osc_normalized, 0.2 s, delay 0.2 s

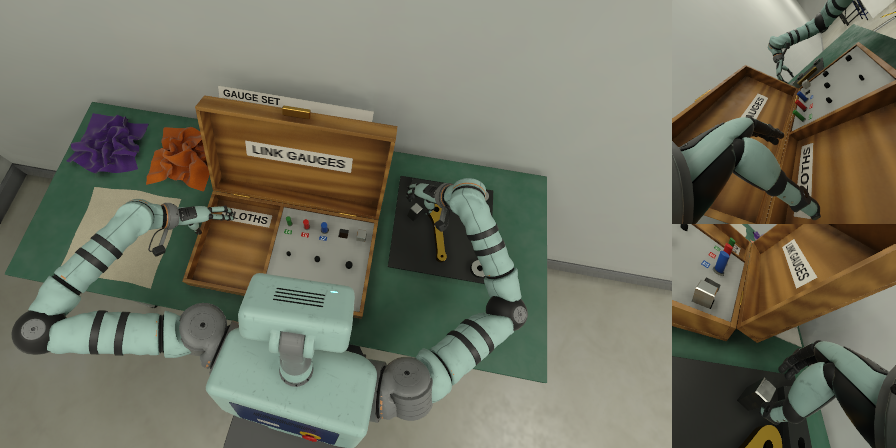R 590 -192 94, -1 0 -100, 54 84 0, 44, tips 13 11 104, 17 67 105, 3 68 105. L 381 329 127, 15 -21 -97, -57 78 -26, 81, tips 13 10 103, 18 -89 104, 3 -90 105. Base. Camera 96 -82 1107, 35 9 -93, 25 -97 0

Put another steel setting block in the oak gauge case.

[0.000, 0.000, 0.000, 0.000, 0.000, 0.000, -0.10, 0.000, 0.000, 0.000, 0.000, 0.000, 0.000, 0.000, 0.000, 0.000, 0.000, 0.000, 0.000, 0.000, 0.000, 0.000, -1.00, 0.000, 0.000, 0.000, 0.000, 0.000, 0.000, 0.000, 0.000, 0.000, 0.000, 0.000, 0.000]
